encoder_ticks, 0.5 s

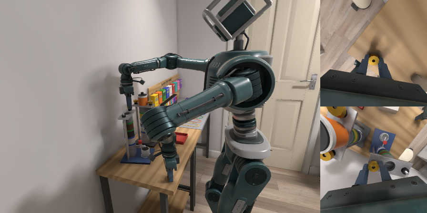R joints 99 15 -100 63 -79 86 -163, 572 -88 298, 1 0 -100, -50 87 0, 30. L joints 75 32 -125 110 60 -56 109, 319 135 15, -1 -1 -100, 30 -95 0, 27. Torso joints 484. Base. Camera 209 846 608, 18 -93 -31, -98 -18 -5
3169,2223,905,2766,1147,3029,192,30,2906,2414,623,3296,2728,1414,3283,27,484,0,0,2048

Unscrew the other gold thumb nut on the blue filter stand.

3196,2215,854,2764,1192,3008,887,39,2907,2414,623,3298,2729,1413,3283,50,483,0,0,2048
